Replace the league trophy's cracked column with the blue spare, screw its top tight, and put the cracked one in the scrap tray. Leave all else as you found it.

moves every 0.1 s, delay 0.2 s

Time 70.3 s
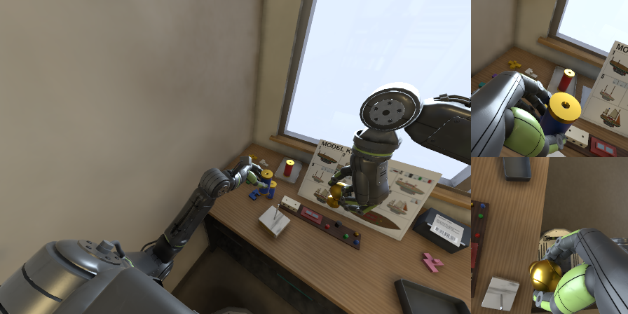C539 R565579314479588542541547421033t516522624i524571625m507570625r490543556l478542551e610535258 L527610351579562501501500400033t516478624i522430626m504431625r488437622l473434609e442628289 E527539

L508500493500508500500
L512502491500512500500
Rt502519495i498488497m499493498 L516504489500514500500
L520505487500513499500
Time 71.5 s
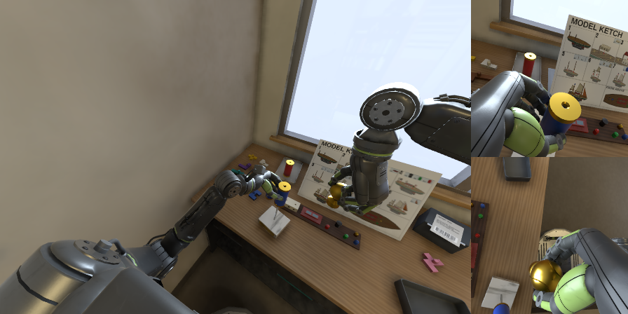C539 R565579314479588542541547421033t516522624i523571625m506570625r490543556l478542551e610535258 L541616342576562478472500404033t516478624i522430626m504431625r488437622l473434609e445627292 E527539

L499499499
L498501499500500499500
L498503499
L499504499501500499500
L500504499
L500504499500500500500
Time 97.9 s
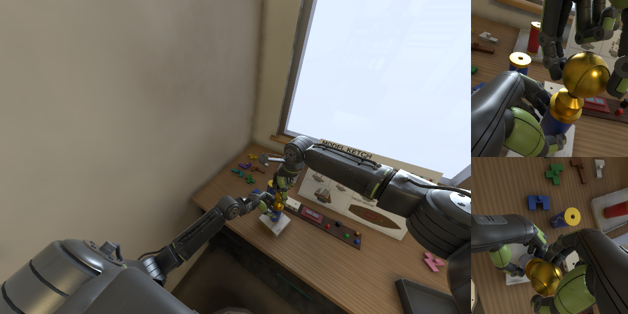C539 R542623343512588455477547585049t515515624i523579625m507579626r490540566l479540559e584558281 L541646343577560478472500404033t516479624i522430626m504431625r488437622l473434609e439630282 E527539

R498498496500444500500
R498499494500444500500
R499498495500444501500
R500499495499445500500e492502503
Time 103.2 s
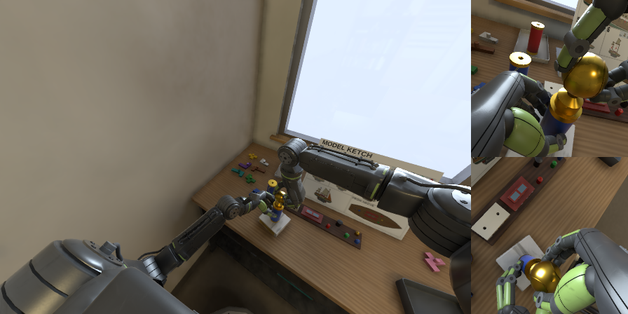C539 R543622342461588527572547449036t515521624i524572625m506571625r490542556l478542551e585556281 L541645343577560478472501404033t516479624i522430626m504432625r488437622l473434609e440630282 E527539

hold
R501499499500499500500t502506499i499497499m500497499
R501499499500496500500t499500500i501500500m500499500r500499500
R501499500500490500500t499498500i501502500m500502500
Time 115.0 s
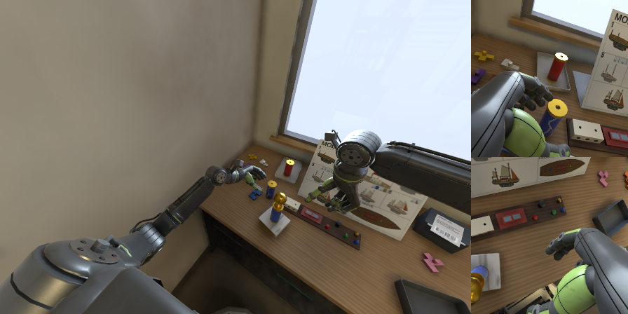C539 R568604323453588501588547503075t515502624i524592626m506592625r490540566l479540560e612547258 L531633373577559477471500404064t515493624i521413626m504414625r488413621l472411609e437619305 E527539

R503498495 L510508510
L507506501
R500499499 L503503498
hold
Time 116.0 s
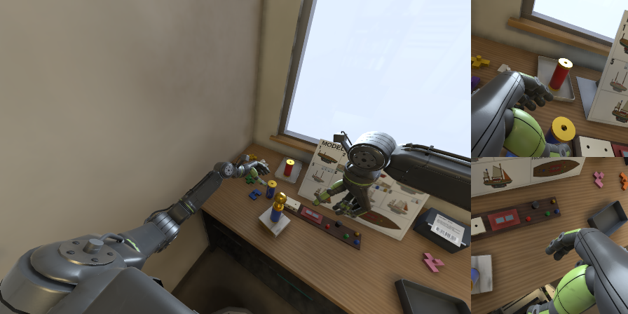C539 R570604321453588500588547503075t515502624i524592626m506592625r490540566l479540560e613546256 L536636379578558477472500404064t515493624i521413626m504414625r488413621l472411609e444617308 E527539

L509518496t500497500i500501500m500501500
L511523495t500490500i500505500m500504500
L510522495500500499500t500502500i500502500
L507517497t500495500i500503500m500502500
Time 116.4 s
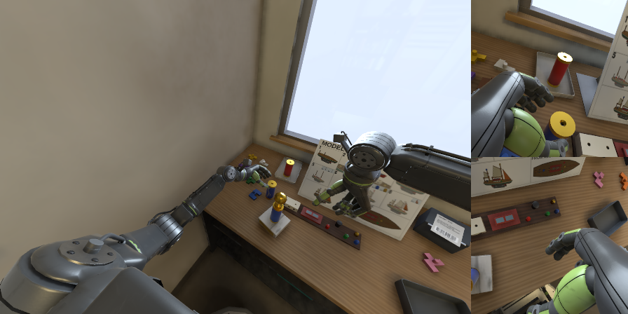C539 R570604321453588500588547503075t515502624i524592626m506592625r490540566l479540560e613546256 L540644378578558477472500404055t515486624i521416626m504416625r488417621l472415609e448619307 E527539

L505512498t500505500i500500499
L503506498
Li500499500
L500500499
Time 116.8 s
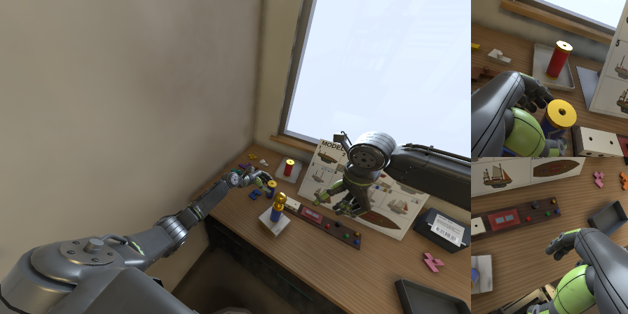C539 R570604321453588500588547503075t515502624i524592626m506592625r490540566l479540560e613546256 L543650377579557477472500404054t515487624i521418625m504418625r488417621l472415609e451620306 E527539

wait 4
L499498499
hold
L499498499
hold
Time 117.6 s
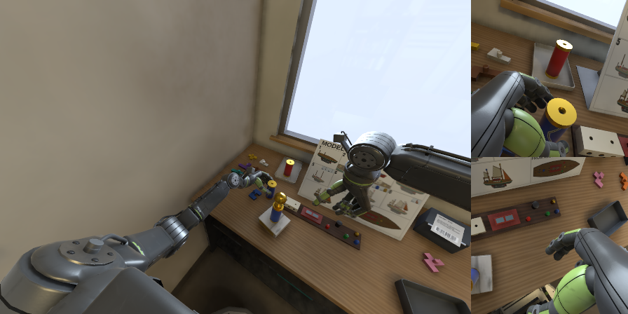C539 R570604321453588500588547503075t515502624i524592626m506592625r490540566l479540560e613546256 L543650377579557477472500404056t515489624i521418625m504418625r488417621l472415609e451620306 E527539

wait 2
Lt500495500i500505500m500505500r500505500l500505500
hold
Lt500495500i500505500m500505500r500505500l500504500
Lt500496500i500505500m500505500r500505500l500504500
Lt500496500i500505500m500505500r500505500l500505500
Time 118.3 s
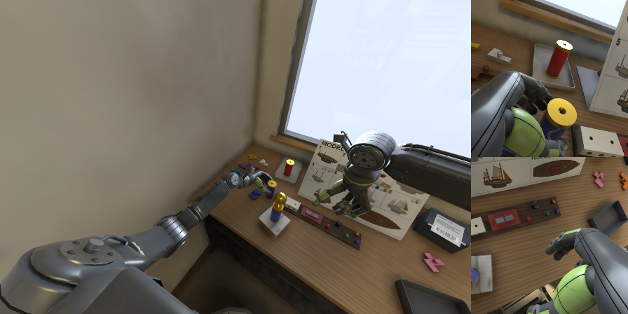C539 R570604321453588500588547503075t515502624i524592626m506592625r490540566l479540560e613546256 L543650377579557477472500404047t515484624i521422625m504422625r488422621l472420609e451620306 E527539

Lt500496500i500505500m499505500r500505500
Lt500496500i500505500m499504500r500505500l500505500
Lt500496500i500505500m500504500r500505500l500505500
Lt500501500i500500499m500505500r500505500l500505500
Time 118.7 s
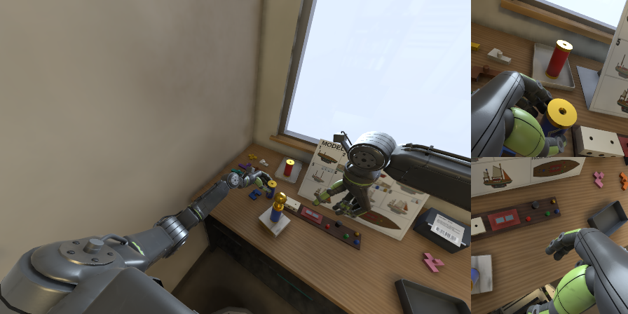C539 R570604321453588500588547503075t515502624i524592626m506592625r490540566l479540560e613546256 L543650377579557477472500404037t515480624i521428626m504429625r488428622l472426609e451620306 E527539

Li500499500m500505500r500505500l500505500
Lt500494499i500504500m500500499r500504500l500504500
Lt501484497i500508499m500500499
Lt501481496i500510498m500501499
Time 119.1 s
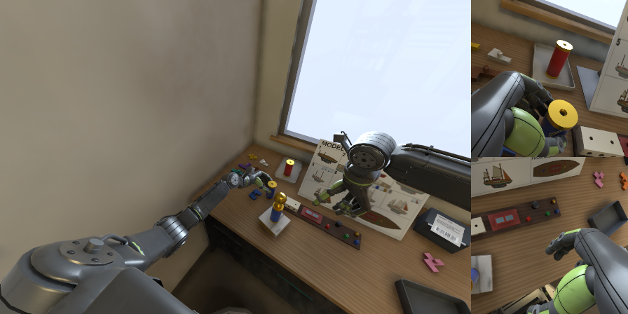C539 R570604321453588500588547503075t515502624i524592626m506592625r490540566l479540560e613546256 L543650377579557477472500404036t515481625i521429626m504432625r488434622l472432609e451620306 E527539

Lt501484497m500504499
Lt501485497i499511498m500505499r500501500l500501500
Lt501485497
Lt501484497
Li499512497
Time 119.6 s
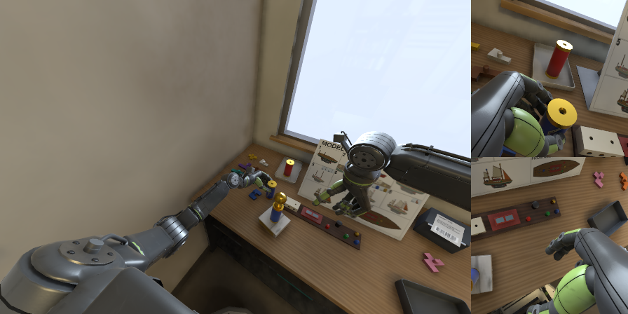C539 R570604321453588500588547503075t515502624i524592626m506592625r490540566l479540560e613546256 L543650377579557477472500404033t515478624i521429626m504430625r488436621l472434609e451620306 E527539

Lt502483496m501505498
L500495499t502482496
L500489499
L500477500i500512497
L500463500t502481496
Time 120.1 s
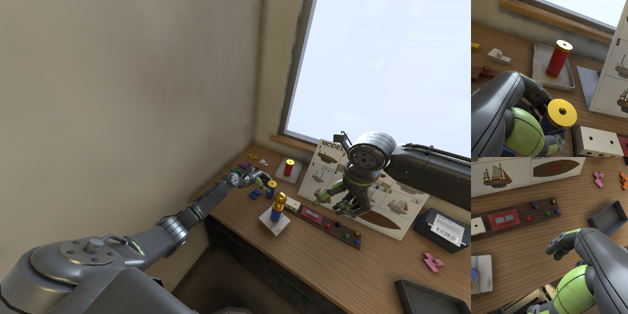C539 R570604321453588500588547503075t515502624i524592626m506592625r490540566l479540560e613546256 L543649377578557477472500404033t515478624i521429626m504430625r488436621l472434609e450620306 E527539

L499453499t502480495i500513497m500506499
L499449499t502479494
L500452499i499514496m500506498
L500461499
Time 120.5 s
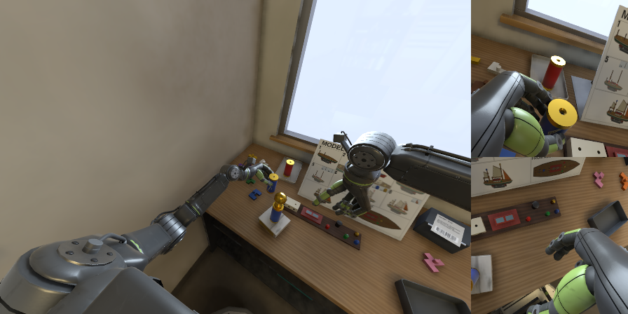C539 R570604321453588500588547503075t515502624i524592626m506592625r490540566l479540560e613545256 L543633377578558477472500404033t515478624i522429626m504430625r488436621l472434609e448617309 E527539

L500471499
L500481499
L500489499
L499495499
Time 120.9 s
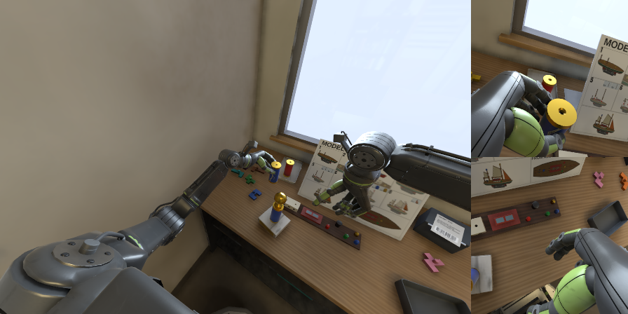C539 R570604321453588500588547503075t515502624i524592626m506592625r490540566l479540560e613546256 L543617378578558477472500404033t515477624i521429626m504430625r488436621l472434609e448614313 E527539

hold
hold
hold
B500497497
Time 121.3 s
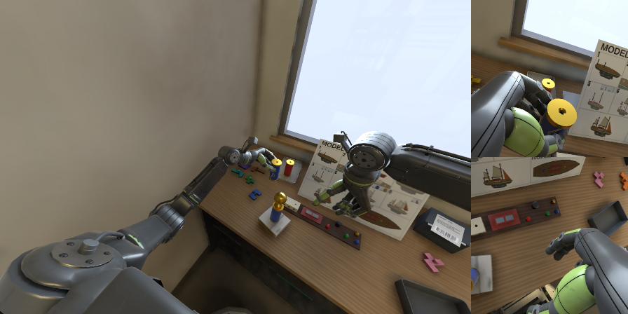C539 R570604321453588500588547503075t515502624i524592626m506592625r490540566l479540560e613545256 L543616378578558477472500404033t515477624i521429626m504430625r488436621l472434609e448614313 E527539

B501490489
B502479478
B502469466
B503459456
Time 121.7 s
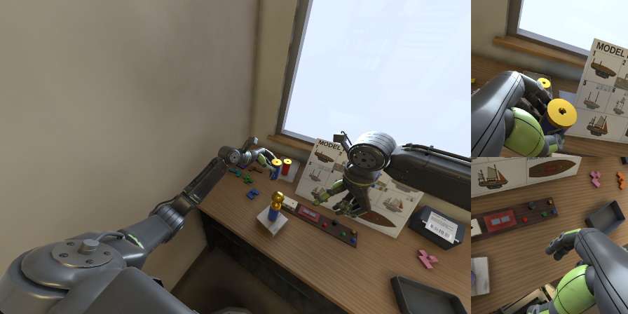C539 R571604320453589500588546503075t515502624i524592626m506592625r490540566l479540560e616545255 L544616377579557477472500404033t515477624i521429626m504430625r488436621l472434609e451614312 E527539

Lt503480495 B503451448
R501499498500500501500 B503445442
L499498498 B502442438
B502441436
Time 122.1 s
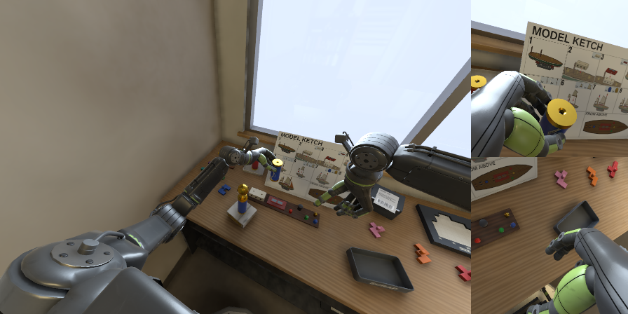C539 R570604320452588500588547503075t515502624i524592626m506592625r490540566l479540560e614546255 L543616377578558476472500404033t515478624i521429626m504431625r488436621l472434609e449614312 E527539

B502442436
B503444439
B503448444
B502454450
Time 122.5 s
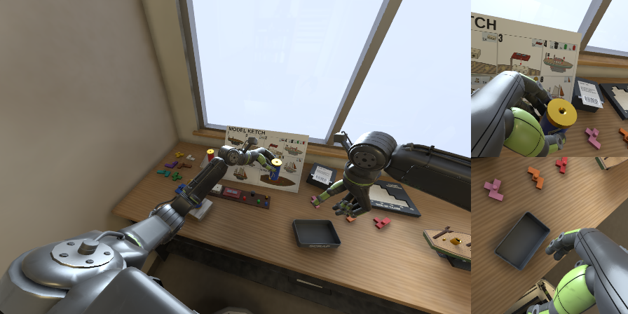C539 R569604320452588500588548503075t515502624i524592626m506592625r490540566l479540560e613546256 L542616377578558477472500404033t516478624i521429626m504431625r488436621l472434609e447614313 E527539

B502462458
B502471469
R495498500 B502481480
B501492492
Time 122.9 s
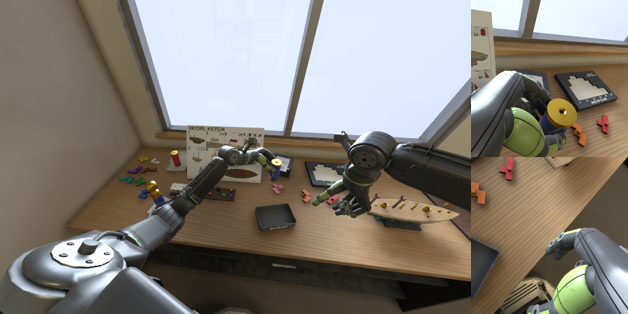C539 R569604321452588500588548503075t515502624i524592626m506592625r490540566l479540560e611546257 L542616378578558477472500404033t516478624i521429626m504431625r488436621l472434609e446614314 E527539

hold
hold
hold
hold
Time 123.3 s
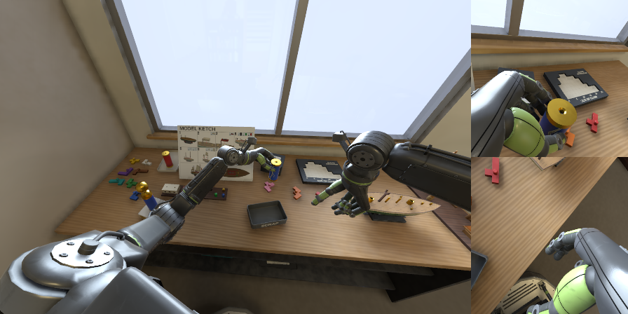C539 R569604321452588500588548503075t515502624i524592626m506592625r490540566l479540560e613545256 L542616378579557477472500404033t516478624i521429626m504431625r488436621l472434609e448614313 E527539

hold
hold
hold
hold
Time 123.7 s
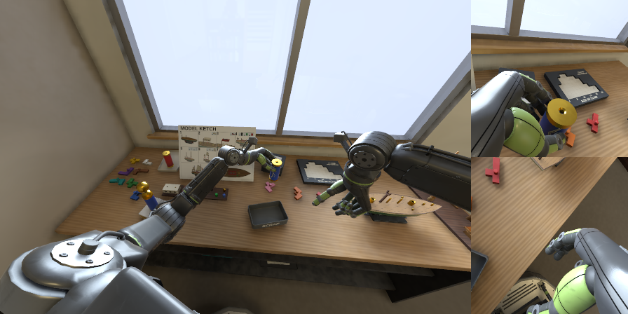C539 R570604321452588500588548503075t515502624i524592626m506592625r490540566l479540560e613546256 L543616377578558477472500404033t516478624i521429626m504431625r488436621l472434609e448614313 E527539

L497501494500498500500
L496504486500496500500
L493509475500494500500
L491513466500491499500
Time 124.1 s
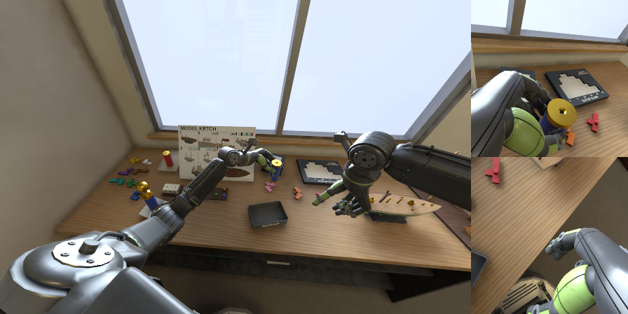C539 R570604320452588500588548503075t515502624i524592626m506592625r490540566l479540560e613546256 L542617375579558479475500403033t516478624i521429626m504431625r488436621l472434609e447616310 E527539

L489516458500488499500
L488518455500487499500
L489520457500488499500
L490522463500490499500
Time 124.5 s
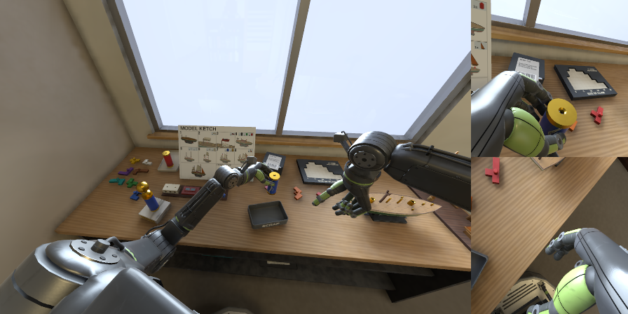C539 R570604321452588500588548503075t515502624i524592626m506592625r490540566l479540560e613546256 L537624359582557493491500400033t516478624i521429626m504431625r488436621l472434609e442627291 E527539

L493523474500493499500
L497523484500496500500
L499517493
L499511497
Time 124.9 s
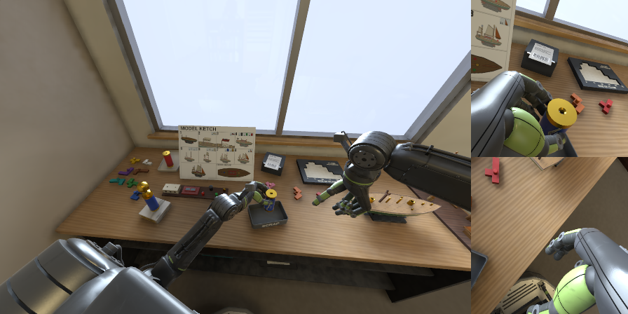C539 R570604321452588500588548503075t515502624i524592626m506592625r490540566l479540560e613546257 L534634348583556503503500400033t516478624i521429626m504431625r488436621l472434609e441633273 E527539

L499505499500500500500
hold
hold
L500503500
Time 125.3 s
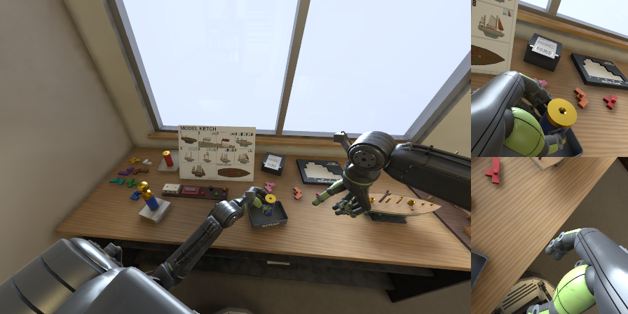C539 R570604321452588500588548503075t515502624i524592626m506592625r490540566l479540560e613546256 L534637347583556503503500400033t516478624i521429626m504431625r488436621l472434609e441633271 E527539

L500508501
L499512502
L499515502
L499516502
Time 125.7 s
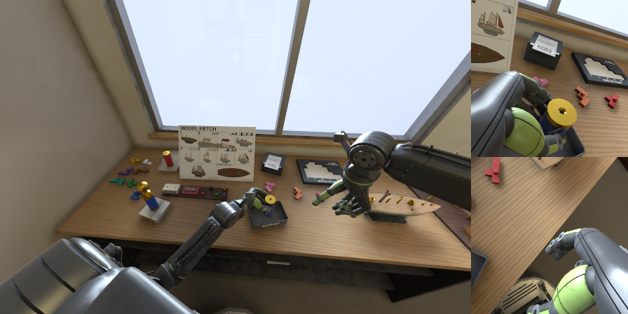C539 R570604321452588500588548503075t515502624i524592626m506592625r490540566l479540560e613546257 L534641348583556503503500400033t516478624i521429626m504431625r488436621l472434609e441633271 E527539

L499515502
L499511501
L500508500
hold
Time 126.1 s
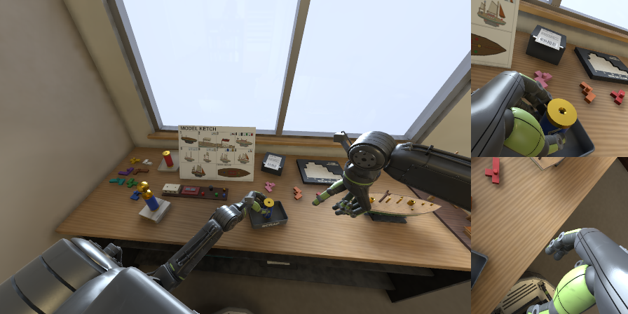C539 R570604321452588500588548503075t515502624i524592626m506592625r490540566l479540560e613546256 L533648349583556503503500400033t516478624i521429626m504431625r488436621l472434609e441633270 E527539

hold
L499500500
hold
Lt500485497i500511498m500504499
Lt500495499i500504499m500501500
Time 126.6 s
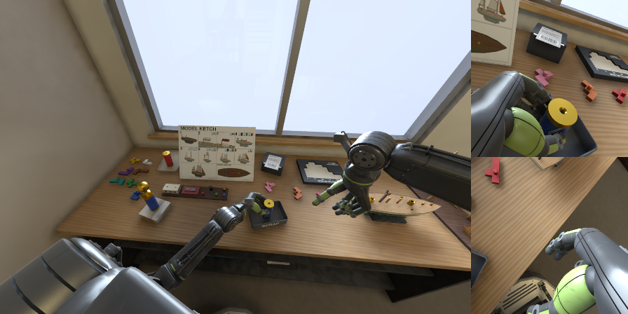C539 R570604321452588500588548503075t515502624i524592626m506592625r490540566l479540560e613546257 L534649349583556503503500400033t516478624i521429626m504431625r488436621l472434609e441633270 E527539

Lt500501500i500499500m500499500r500499500l500499500
Lt500503500i499497500m500497500r500496500l500496500
Lt500504500i500495500m500495500r500494500l500494500
Lt499514499i500485499m500485500r500480500l500482500
L500498499t499512500i500488500m500487500r500482500
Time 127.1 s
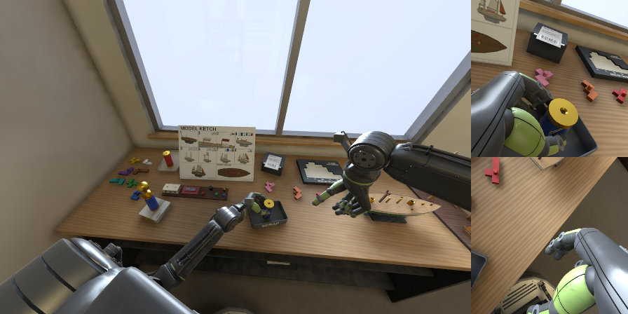C539 R570604321452588500588548503075t515502624i524592626m506592625r490540566l479540560e613546257 L534649349583556503503500400038t516481624i521427626m504429625r488434621l472431609e441633270 E527539

Lt499507500i500493500l501489500
hold
Ll500497500
hold
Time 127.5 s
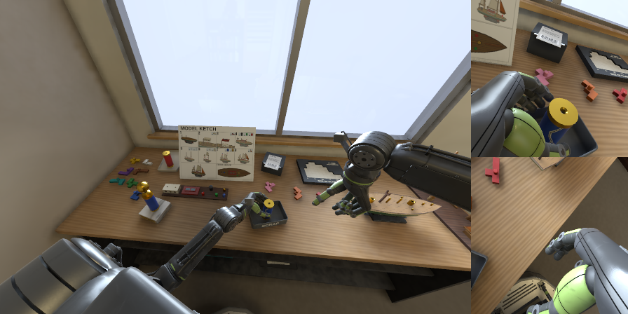C539 R570604321452588500588548503075t515502624i524592626m506592625r490540566l479540560e613546257 L534649349583556503503500400063t515492624i521414626m504415625r488415622l472414610e441633270 E527539

hold
L499498499
L499496499
L499495499
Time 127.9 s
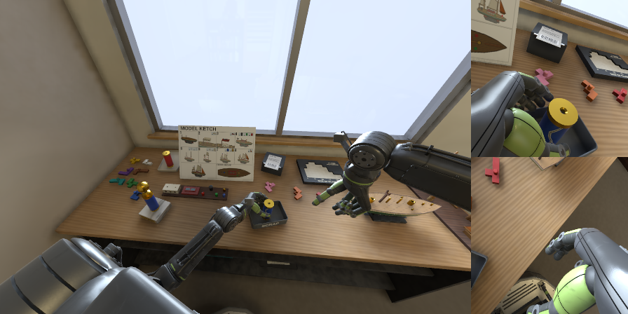C539 R570604321452588500588548503075t515502624i524592626m506592625r490540566l479540560e613546257 L534649349583556503503500400062t515492624i521414626m504415625r488415621l472412610e441633270 E527539

L497492499
L494486499
L489475499
L484465499
